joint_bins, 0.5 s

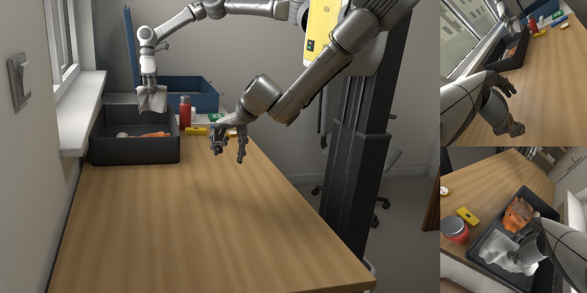R joints 82 56 -123 50 -25 59 77, 698 -399 193, -1 -30 -95, 4 95 -30, 0, tips 18 46 133, 26 62 135, 7 61 135, -11 47 60. L joints 77 78 -124 115 2 -2 71, 518 283 153, 0 0 -100, -56 83 0, 69, tips 12 -8 134, 26 -93 135, 7 -94 136, -11 -44 71. Torso joints 831. Base. Camera 789 1218 551, -23 -90 -36, -97 23 5

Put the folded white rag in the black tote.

112 116 128 111 129 122 122 0 128 128 128 128 128 128 128 128 128 128 128 128 128 128 128 128 128 128 128 170 128 128 128 128 128 128 128 128 128 128 128 128 128 128 128 128
